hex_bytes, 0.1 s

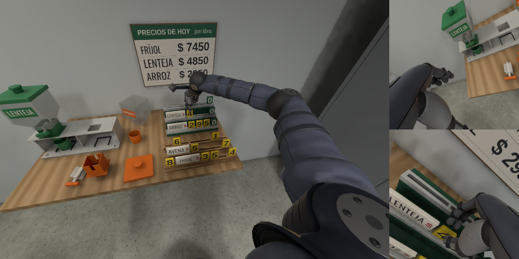R -27 417 655, -1 100 3, -25 -3 97, 17, tips 15 31 125, 23 63 125, 6 63 125, -10 40 64, -22 39 59. L -533 200 119, 0 100 0, 51 0 -86, 96, tips 15 12 123, 21 -106 124, 4 -106 125, -13 -107 122, -28 -104 102. Base. Head -31 41. Camera 1346, 0 65 76, 100 0 0

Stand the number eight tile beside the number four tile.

86275879F800800800D32800800800800800800800800800800801811800800800800800800800800800000800800800800800800800800800800800800800800800800800800800800
